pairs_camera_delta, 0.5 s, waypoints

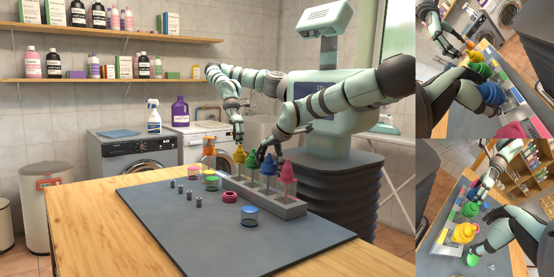R 109 2 1120, -1 98 20, 13 20 -97, 62, tips 12 2 104, 18 76 106, 4 77 105. L 204 87 990, 1 98 18, 62 14 -77, 61, tips 12 -3 105, 18 -76 105, 3 -76 105. Base. Camera 1284, 0 -98 -19

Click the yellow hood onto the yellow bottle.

R: position x=-31 y=-23 z=+16 rotation rx=+0.1 ry=-20.3 rz=-4.3 grip=+3 thumb thumb_x=+1 thumb_y=-2 thumb_z=+0 index index_x=+0 index_y=+2 index_z=+0 middle middle_x=+0 middle_y=+0 middle_z=+0 | L: position x=-4 y=-1 z=+1 rotation rx=+0.5 ry=-41.5 rz=-7.4 grip=-7 thumb thumb_x=+0 thumb_y=-3 thumb_z=+0 index index_x=+0 index_y=+3 index_z=+0 middle middle_x=+0 middle_y=+2 middle_z=+0 | base forward=+0 left=+0 turn_left=+0.0
